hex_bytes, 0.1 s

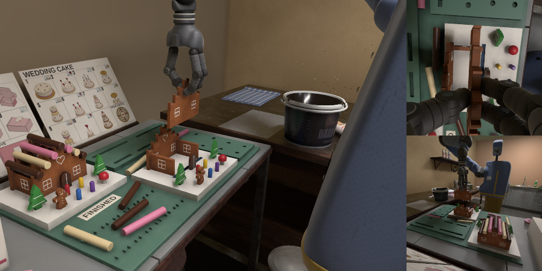R -44 235 999, 3 100 0, 88 -3 -48, 4, tips 0 -14 176, 15 13 178, -15 13 177. Camera 503, 1 36 93, 100 -4 0

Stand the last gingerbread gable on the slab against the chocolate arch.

7B686A8D6800800800FFF800800800800800800800800800
